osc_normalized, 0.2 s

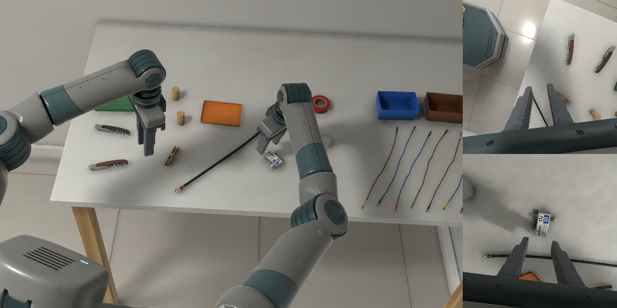R 799 -399 53, 20 16 -97, -64 77 0, 46. L 681 -71 191, -2 8 -100, 91 42 1, 30. Camera -272 -227 1383, 61 -4 -79, -2 -100 4

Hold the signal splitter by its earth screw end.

[0.000, 0.000, 0.000, 0.000, 0.000, 0.000, 0.28, 0.007, -0.020, -0.048, 0.019, -0.002, -0.451, 0.53]
